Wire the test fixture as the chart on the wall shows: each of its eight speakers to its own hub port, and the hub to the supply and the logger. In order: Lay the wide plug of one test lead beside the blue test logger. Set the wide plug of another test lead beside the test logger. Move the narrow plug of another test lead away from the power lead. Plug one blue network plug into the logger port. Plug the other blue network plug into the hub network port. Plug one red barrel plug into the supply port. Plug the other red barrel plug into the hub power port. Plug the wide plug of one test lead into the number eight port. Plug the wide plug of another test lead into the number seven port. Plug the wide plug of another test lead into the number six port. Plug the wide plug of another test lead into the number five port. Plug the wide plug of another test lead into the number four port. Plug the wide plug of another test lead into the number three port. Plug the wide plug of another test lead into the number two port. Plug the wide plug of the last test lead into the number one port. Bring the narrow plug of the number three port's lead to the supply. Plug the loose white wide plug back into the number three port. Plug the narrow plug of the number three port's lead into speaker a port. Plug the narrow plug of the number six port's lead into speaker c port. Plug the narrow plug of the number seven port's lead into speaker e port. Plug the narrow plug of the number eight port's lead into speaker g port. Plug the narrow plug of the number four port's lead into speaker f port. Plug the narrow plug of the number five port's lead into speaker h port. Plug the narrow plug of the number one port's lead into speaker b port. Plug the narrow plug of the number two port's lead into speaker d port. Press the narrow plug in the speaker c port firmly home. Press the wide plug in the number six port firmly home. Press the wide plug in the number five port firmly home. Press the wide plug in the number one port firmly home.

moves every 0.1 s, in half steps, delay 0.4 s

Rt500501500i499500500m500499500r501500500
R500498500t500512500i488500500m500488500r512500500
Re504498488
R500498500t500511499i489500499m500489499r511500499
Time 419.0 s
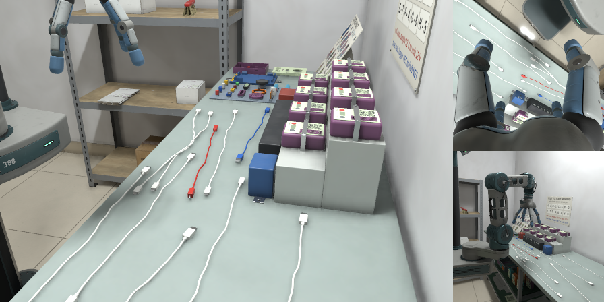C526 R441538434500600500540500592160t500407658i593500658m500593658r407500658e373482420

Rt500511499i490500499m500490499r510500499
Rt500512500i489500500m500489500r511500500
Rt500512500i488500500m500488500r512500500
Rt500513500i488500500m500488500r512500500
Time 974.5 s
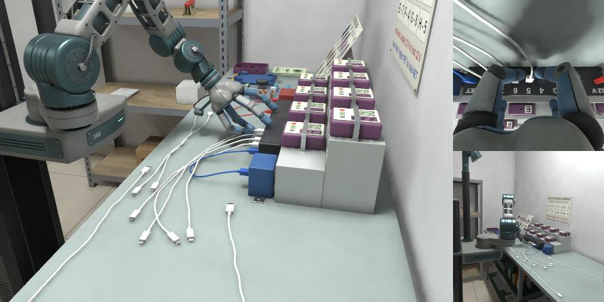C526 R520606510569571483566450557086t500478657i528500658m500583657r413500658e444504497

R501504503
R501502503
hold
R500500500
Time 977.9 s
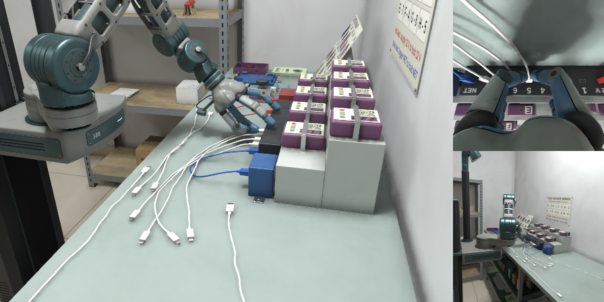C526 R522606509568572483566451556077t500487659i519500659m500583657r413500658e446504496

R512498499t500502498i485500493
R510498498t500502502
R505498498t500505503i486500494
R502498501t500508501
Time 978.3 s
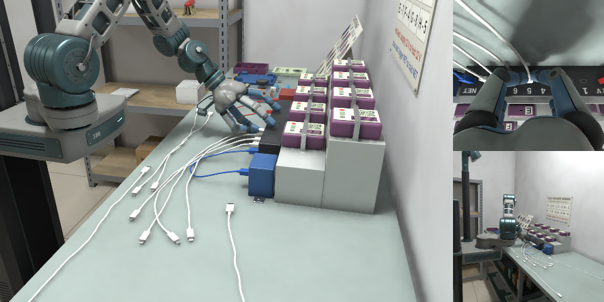C526 R523606509568572483566451556076t500487655i518500659m500583657r413500658e446504496

R499500502
R499500502
hold
hold
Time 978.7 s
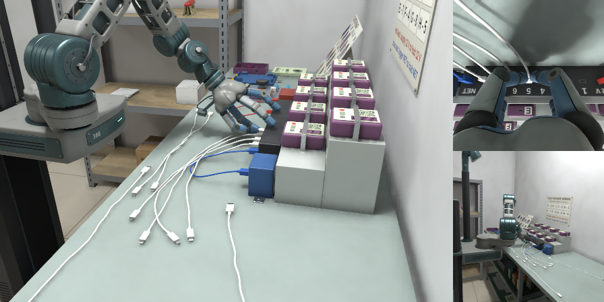C526 R522606509568571483566451556077t500487658i516500658m500583657r413500658e445504496

Rt500490499i507500500
hold
Rt500490498i507500500
Rt500488499i506500500
Rt500494500i503500499
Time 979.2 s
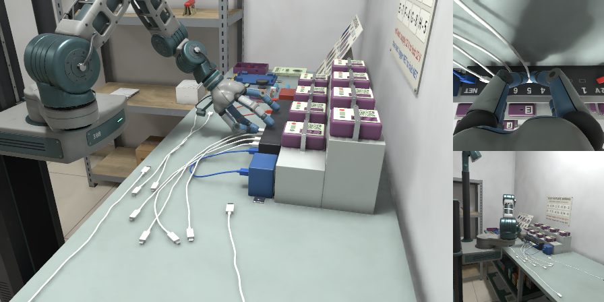C526 R522606509568571483566450556076t500488659i515500658m500583657r413500658e445504496

Rt500499501
Rt500502501
hold
R500500500t500501500
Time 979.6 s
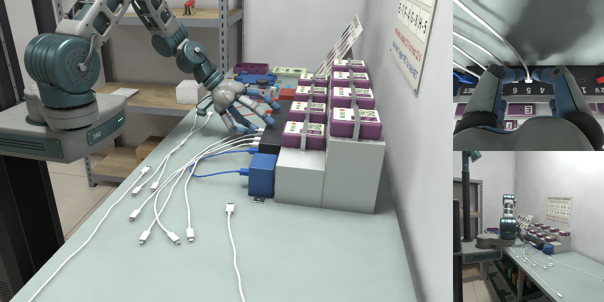C526 R522606510569571483566450556090t500474656i524500658m500583657r413500658e445504496

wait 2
R497496501
R497488501
R497478501501500507500
R497472501503500515500
R505468498508500529500
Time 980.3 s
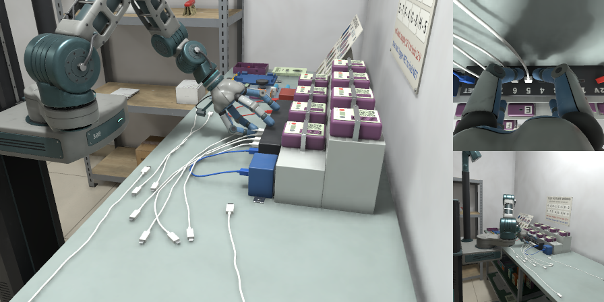C526 R522606510569571483566450556088t500475657i524500657m500583657r413500658e445504496

R511466497510500541500e515474445
R515466497512500547500
R515468497512500547500
R513476497509498536500
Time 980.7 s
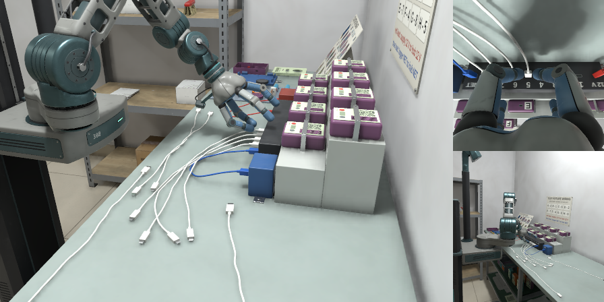C526 R521601510560578485571456555088t500475657i524500657m500583657r413500658e445499490

R508484497506498523500
R503492499504500513500
hold
hold
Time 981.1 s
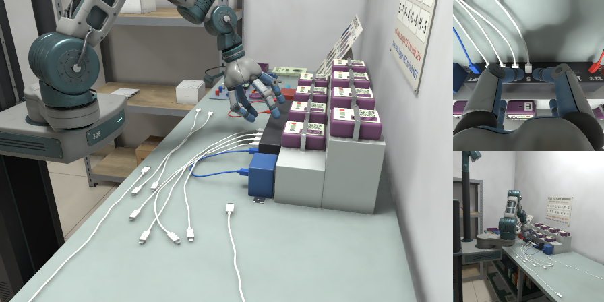C526 R523595509534594491582476553088t500475657i524500657m500583657r413500658e450496482

hold
R488498494500496500500m500494500r505500499
R472498484498492499500m500488500r511500499
R451498473499484497500m500488500r511500500
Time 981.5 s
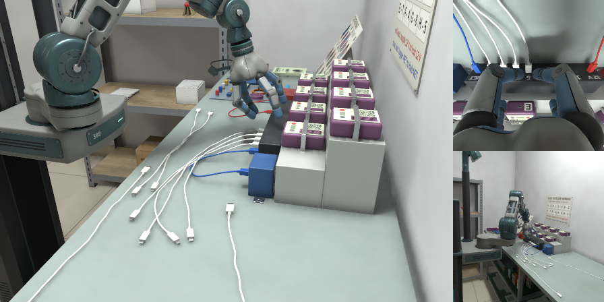C526 R523594509528596493583480552088t500475657i524500657m500583657r413500658e452496481

R440496467501478498500m500488500r512500500
R436496463501472498500m500488500r512500500
R439498465499466497500m500488500r512500500
R442500468499464497500m500488500r512500500
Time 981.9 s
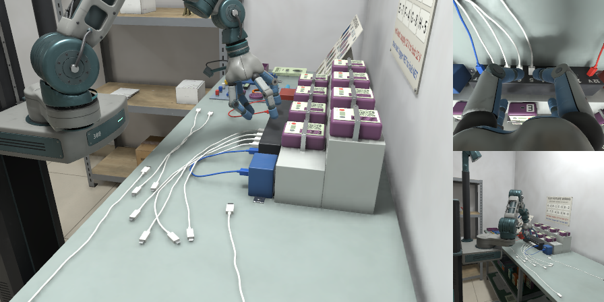C526 R518594506529595494579479558079t500475657i524500657m500573657r422500657e447494478

R444500469501464498500m500488500r512500500
R444500469501464498500m500488500r512500500
R445500467501464498500m500488500r512500500
R446500470501462498500m500488500r512500500
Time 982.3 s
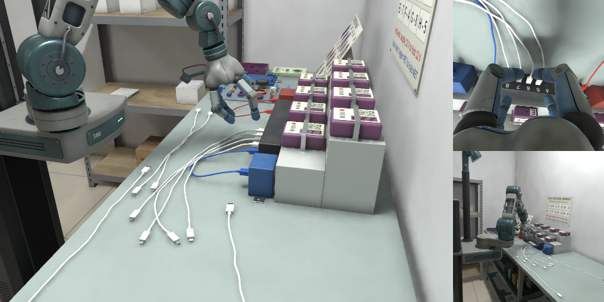C526 R506593500532595500565478572066t500475657i524500657m500561657r435500658e437490471

R447500468501462498500m500488500r512500500
R447500468501464498500m500488500r512500500
R447500468504464497500m500488500r513500500
R447500468504464497500m500488500r513500500
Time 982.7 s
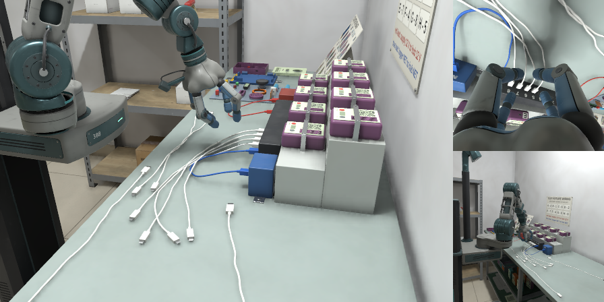C526 R493593493532594511540476589050t500475657i524500657m500545658r451500658e423485460

R446500470501464498500m500494500r513500500
R446500470501464498500m500494500r506500500e454500481
R447502468503462499500r506500500e455504486
R447500468503462499500t500503499i496500498m500495498r504500498e461504489
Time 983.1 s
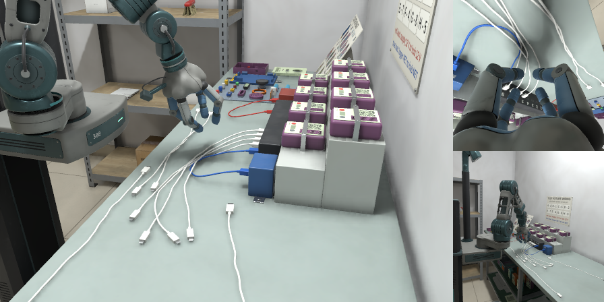C526 R483593487531593520517474595038t500475657i524500657m500532658r464500658e415483455

R447500468503464499500t500501500i500500501m500499500r503500500e465504489
R447506468503464499500i501500500r501500500e471504490
R443514466503462499500t500499501i502500501e483506489
R440526467503464499500e492510489
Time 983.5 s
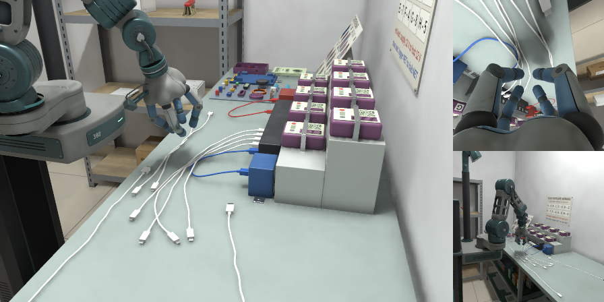C526 R469593480525592530487473595029t500476657i524500657m500524657r475500657e403483450

R445534467504468500500e501512485
R455532475502476501500e505516489
R471524483500484500500e500514496
R486512493500492500500e501510498
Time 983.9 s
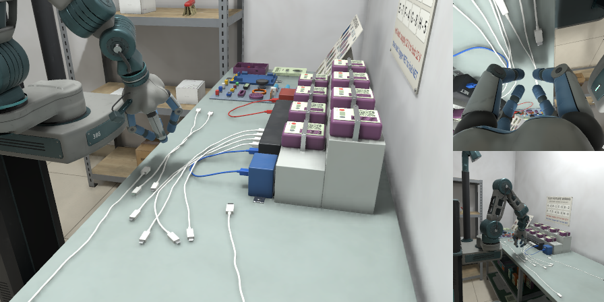C526 R459595474518591536464472589029t500476658i524500657m500525658r476500657e399484448

R495504497e501502498
hold
hold
R501506498499500497500
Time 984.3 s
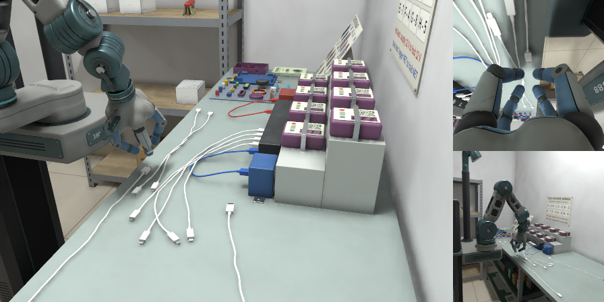C526 R450601470512591540450470582030t500476658i524500658m500525658r476500657e399487446

R502514496498498495500
R502524496497496492500
R500532496497494489500
R500534496498496490500e510518498
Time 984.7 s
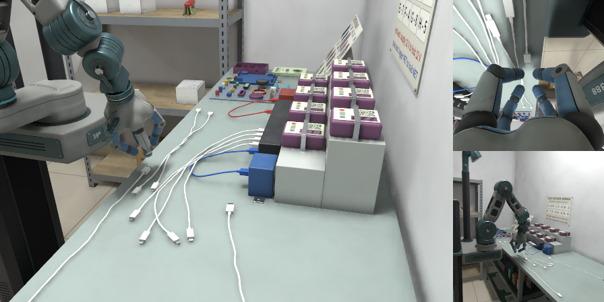C526 R450601469512591540450471582030t500476658i524500658m500525658r476500657e399487446

R501532498499498493500
R500524500
R501518498
R501510498
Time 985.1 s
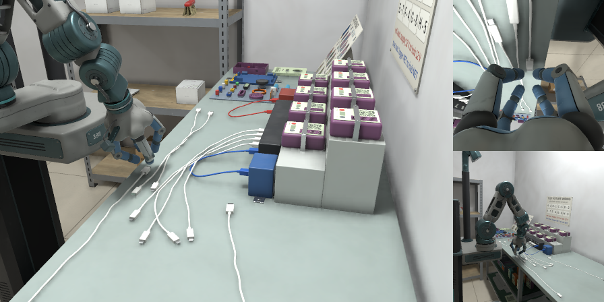C526 R451607468516590539446475580030t500476658i524500658m500525658r476500657e401488445

R500504500
R500502500
hold
hold
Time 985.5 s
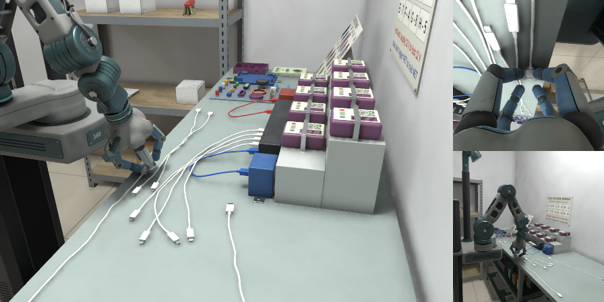C526 R451612468518590539445476580030t500476658i524500658m500525658r476500657e404492444

Rt500506500i495500500m500495500r505500500
hold
Rt500506500i494500500m500494500r505500500
Rt500506500i494500500m500494500r505500500
Rt500506500i494500500m500494500r505500500
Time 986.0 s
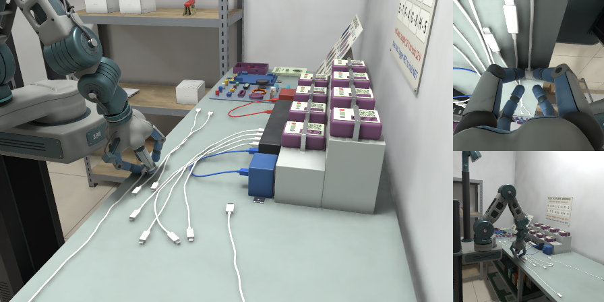C526 R451612468518590539445477580027t500477658i524500658m500524658r477500657e405492444

Rt500502500i494500500m500494500r505500500
Rt500501499i499500500m500494500r505500500
Ri499500499m500494500r505500500
Rm500494500r505500500
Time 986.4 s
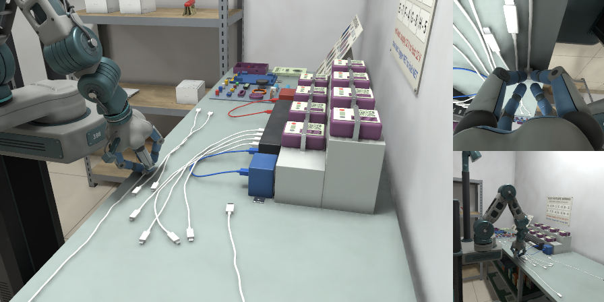C526 R451612468518590539445477580013t500484659i517500658m500516658r483500658e404492444

Rm500494499r506500500
Rr506500499
Rt500504498i495500498m500494497r505500497
Rt500507496i491500495m500490494r509500494
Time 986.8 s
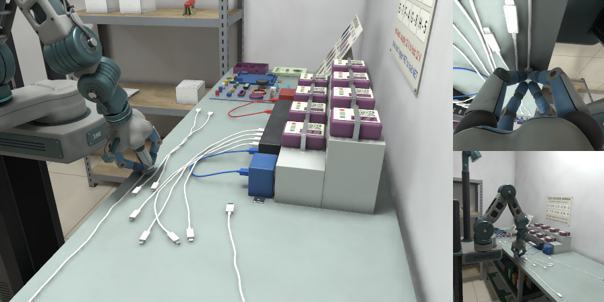C526 R451612468518590539445477580008t500484659i517500658m500511658r487500658e404492444

Rt500510495i486500493m500485491r513500492
Rt500511495r513500492
hold
Rt500509496i488500494m500488494r511500494
Rt500507497i491500496m500492496r507500496
Rt500506497i493500497m500494496r506500497
Rm500494496
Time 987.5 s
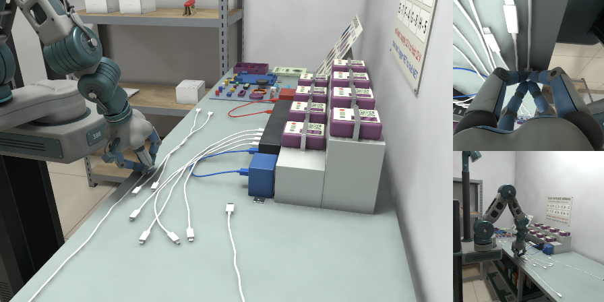C526 R451612468518590539445477580006t500484658i517500658m500508658r490500658e405492444

R500500500499500497500t500502498i496500498m500499498r502500498
R499500502498500495500t500496499i503500499m500508499r493500499
R499500502497500492500t500493500i507500500m500514500r488500500
R500500500497500492500t500492500i508500500m500513500r489500500
Rt500495500
hold
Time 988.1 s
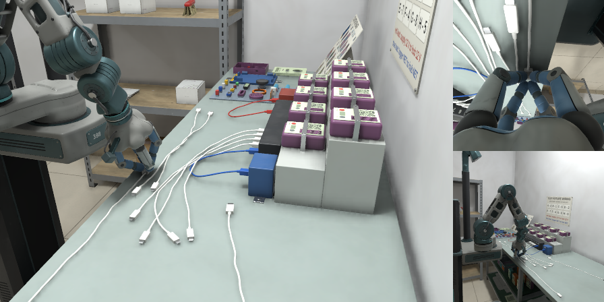C526 R451612468519590539445477580007t500484658i517500658m500510658r489500658e404492444

hold
hold
Rt500505500i495500500m500495500r504500500
hold
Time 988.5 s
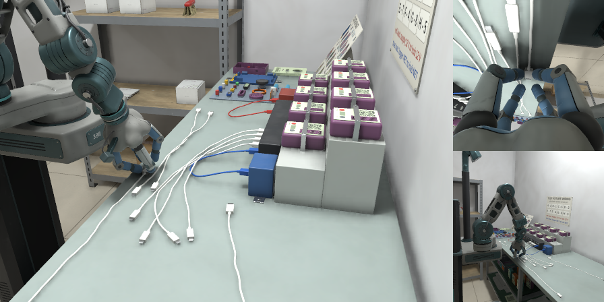C526 R451612468523590537444481580028t500476657i523500657m500523657r477500657e403491445

Rt500505500i495500500m500495500r505500500
Rt500505500i495500500m500495500r505500500
Rt500505500i495500500m500495500r505500500
Rt500505500i495500500m500495500r505500500
Rt500501500i495500500m500495500r505500500
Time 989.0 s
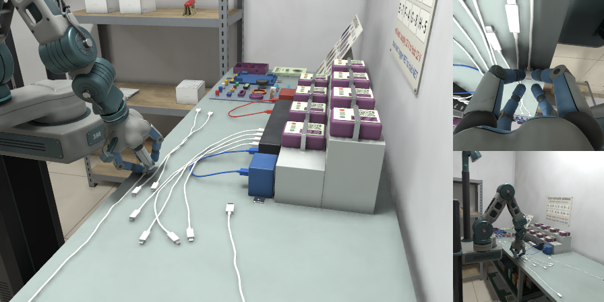C526 R451612468523590537444481580020t500480657i520500657m500520657r480500657e403491445

Rt500500499i500500499m500495500r505500500
Ri500500499m500495500r505500500
Rm500495500r505500500
Rm500494500r506500500
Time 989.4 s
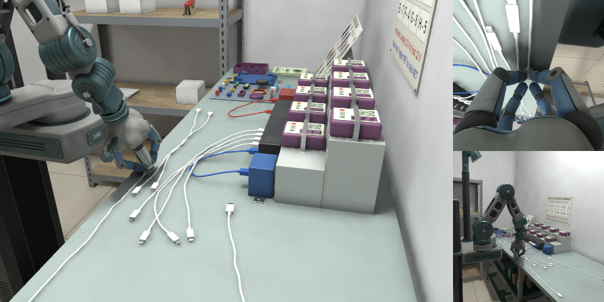C526 R451612468523590537444481580012t500483658i517500658m500515657r485500657e403491445

Rt500502499i498500499m500496498r503500498
Rt500505498i493500497m500492495r508500495
hold
hold
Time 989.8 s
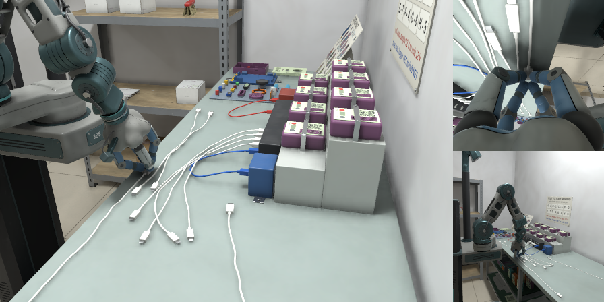C526 R451612468523590537444481580009t500483658i516500657m500511659r489500659e403491445

hold
R500496500t500504498i494500498m500494497r506500497
R500492500
R500484500
R501474503
R503466513
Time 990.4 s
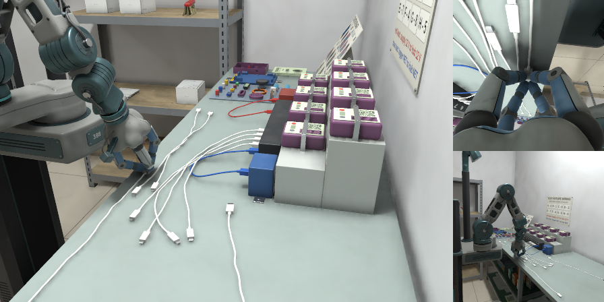C526 R451612468523590537444481580008t500483658i516500657m500510658r490500658e403491445

R508466529501500503500
R517476549502502505500
R524486568502502505500
R527492579502502505500t500505498i493500496m500493496r507500496
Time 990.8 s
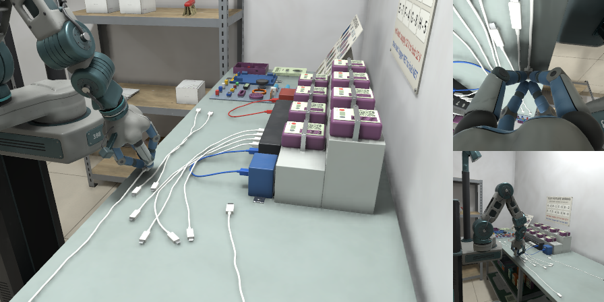C526 R451609468523590537444481581008t500483657i516500658m500510658r490500658e400489446

R527494583502502505500i492500495m500492495r508500495e525506531
R528496586501504507500t500506497i490500495m500490495r510500495e532506530
R527496588501504507500t500507496m500489494r511500494e543502526
R531496585502502505500t500508496i488500494m500488493r512500493e552500522
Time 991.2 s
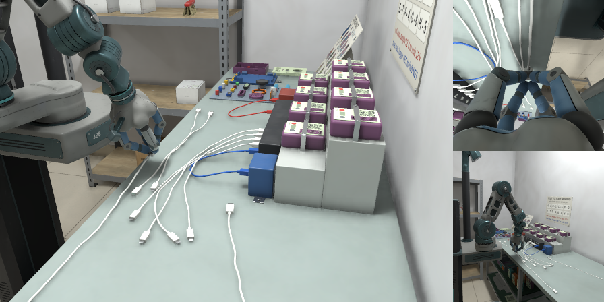C526 R454604478521590538445479581008t500483657i516500658m500510658r490500658e399487450

R530496587502502505500e558498523
R528496586502504505500i487500493m500488493e561500526
R531498585502504505500
R532496582500506504500
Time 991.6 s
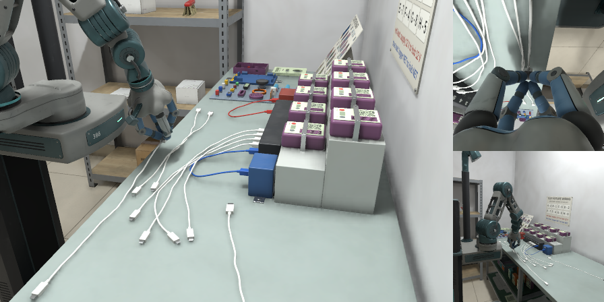C526 R461603498517591538449475582007t500484657i517500658m500510657r490500657e409488457

R537496577500510504500t500507497i489500494m500490494r510500494
R551496567500518504500t500504499i493500497m500494497r506500497e546512537
R565494553499526502500i494500497m500495497r505500497e549510536
R575492547497532501500i493500497m500494497r506500497e543514538
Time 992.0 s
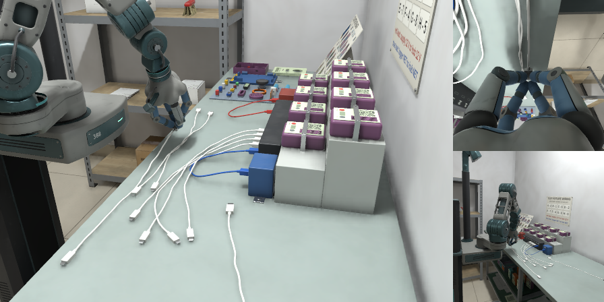C526 R467602517514591538452472583007t500484657i517500658m500509657r490500657e421489464

R577494544496534500500t500505497i492500496m500492496r508500496
R580494541496536500500t500504498i493500497m500493497r506500497
R581494539496536503500i492500496m500492496r508500496
R578490533496536503500i493500497m500494497r506500497
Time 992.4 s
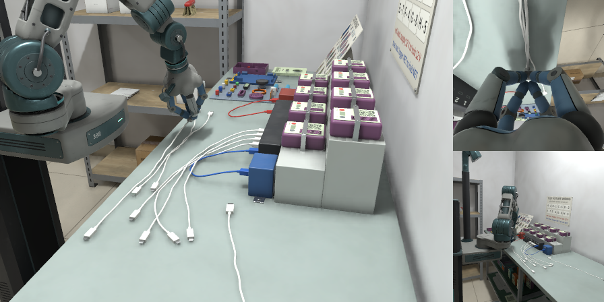C526 R477601529516592536463472589007t500484658i517500658m500510657r490500657e429491470

R572482521496536503500t500503498i494500497
R563470501496538503500
R553462480496538503500
R543462468495536504500
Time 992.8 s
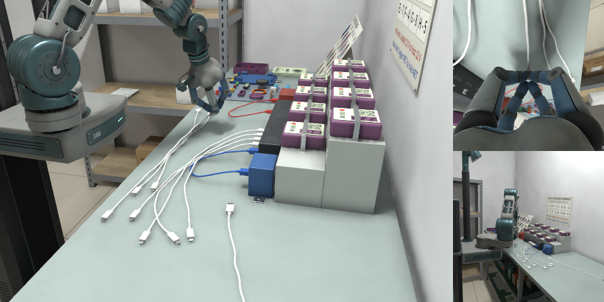C526 R496600539523594527491475596007t500484657i517500658m500510657r490500657e441496481

R535466466496536507500
R529476470496538507500t500504499i493500497m500493497r507500497
R525484473496538507500i494500497m500494497r506500497
R522490475496536507500i493500497
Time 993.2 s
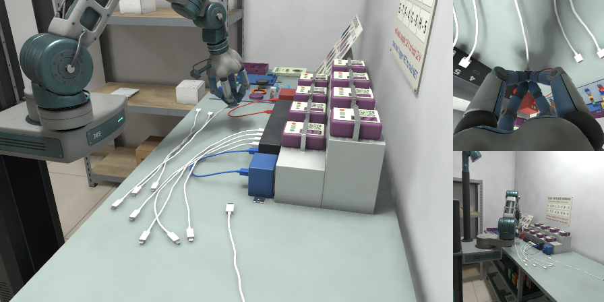C526 R508594538526595518516477596007t500483657i517500658m500510657r490500657e445497483

R524490474496536507500i494500497
R524490474498538508500
R525492473498538508500
R528494467498538508500e521514502
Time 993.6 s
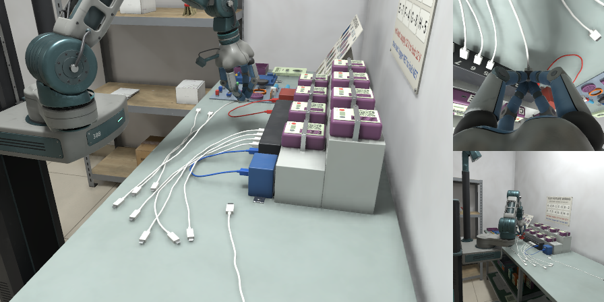C526 R515588531524597508546482587007t500484657i517500658m500510658r489500657e449497484

R532498465501536507500e525518495
R534502464501532507500
R538510465499528506500
R537522476500518504500
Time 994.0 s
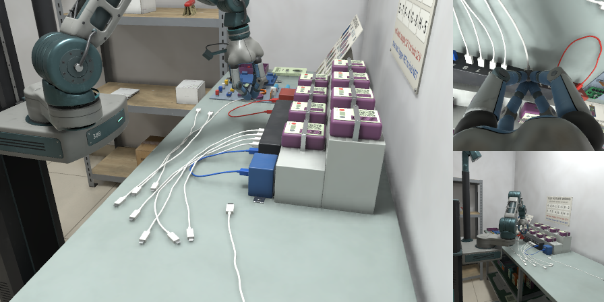C526 R520587525519598500569486571007t500484657i517500658m500510658r489500657e453499484

R533528483502510501500
R523528489
R516524495
R508518497
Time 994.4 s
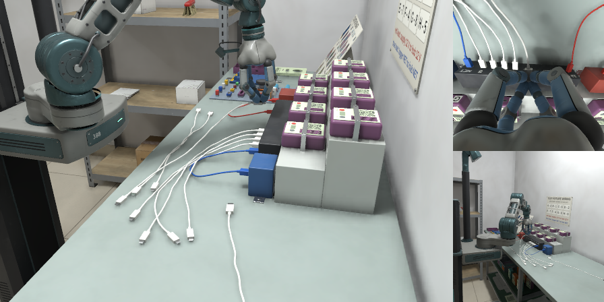C526 R526587518514599497583490555007t500484657i517500658m500510658r489500657e458502484

R503512499
R500508500
R499506502
hold
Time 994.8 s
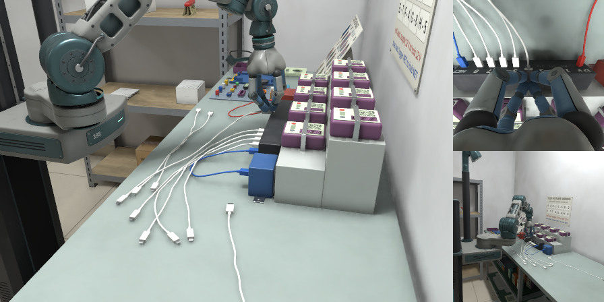C526 R532594515513599497585490551007t500484657i517500658m500510658r489500657e464506485

Rt500504498i493500497m500493497r507500497
Rt500505498i491500496m500492496r508500496
Rt500506497i490500495m500491495r510500495
Rt500497500i502500500m500490495
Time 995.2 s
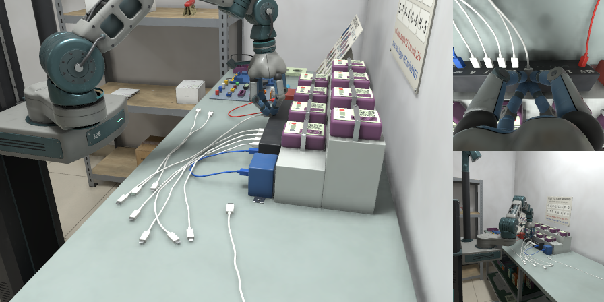C526 R532595515514599497585490551007t500484657i517500657m500510658r489500657e464506485

hold
Rt500497500
Rt500497500i502500500
Ri502500500
Rt500497500i502500500
Rt500497500i502500500
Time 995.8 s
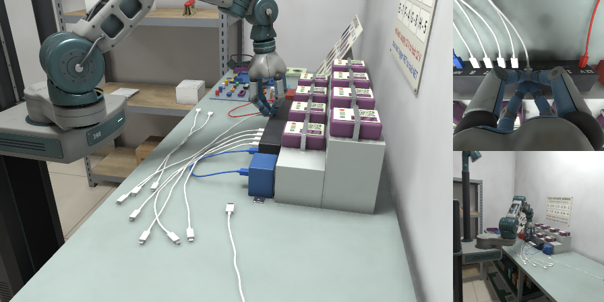C526 R532595515514599497585490552009t500481657i517500657m500509657r490500657e464506485

Rt500497500i502500500
Rt500496500i502500500
Rt500496500i502500500
Rt500496501i502500500
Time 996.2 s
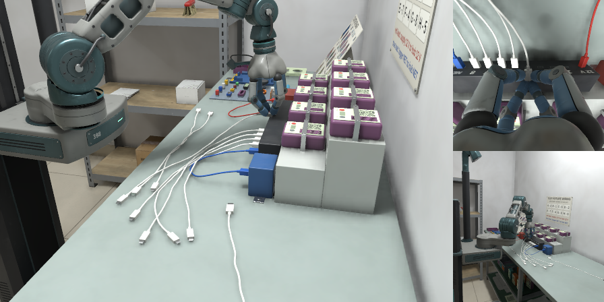C526 R532595515514599497585490552013t500478657i519500657m500510657r490500657e464506485

Ri502500500
Ri502500500
Rt500499500i502500500
R498500499498500495500i502500500
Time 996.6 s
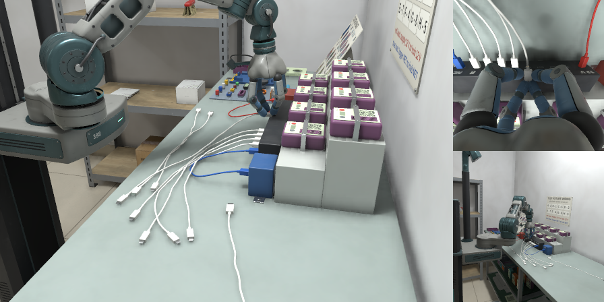C526 R532595515514599497585490552017t500473657i522500657m500510657r490500657e464506485

R497502501497500489500i502500500
R495502502495500479500i503500500
R493504501492500471500i503500500
R491504500490500466500i503500501
R493504501491500464500i504500501
R493506501491500464500
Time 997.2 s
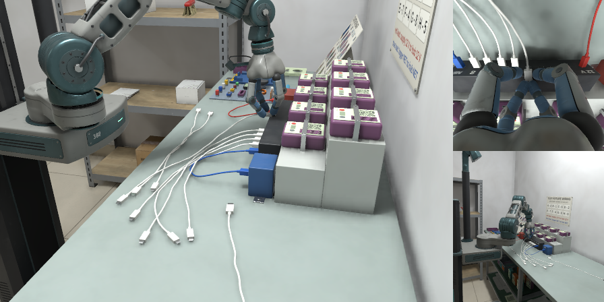C526 R532595515519598496584486552019t500471658i525500657m500509657r490500657e460505485

R493506501492502467500
R495504502492500476500
R497504501495500484500
R499502502497500492500e490510506
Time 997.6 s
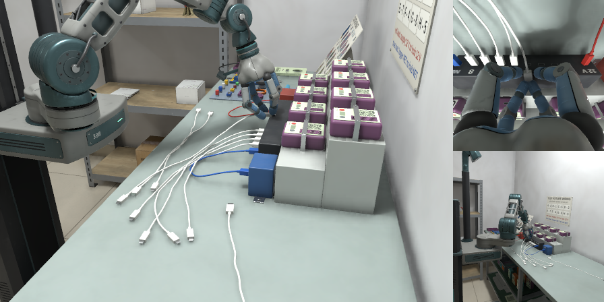C526 R531596516540591491580471553019t500471658i528500658m500509657r490500657e453503487

hold
hold
hold
hold
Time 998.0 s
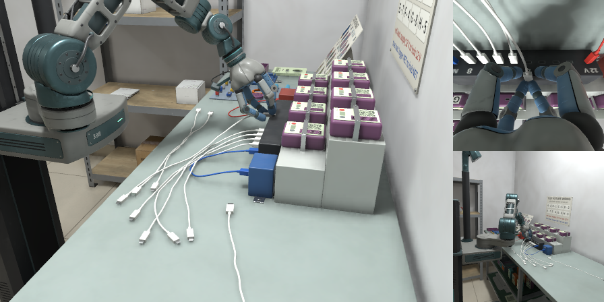C526 R531596516557581486573459555019t500471658i530500658m500510658r490500657e448504490

Rt500506500i494500500m500496500r505500500
Rm500497500r504500500
Rt500506499i494500499m500496499r505500499
Rt500499499i494500499
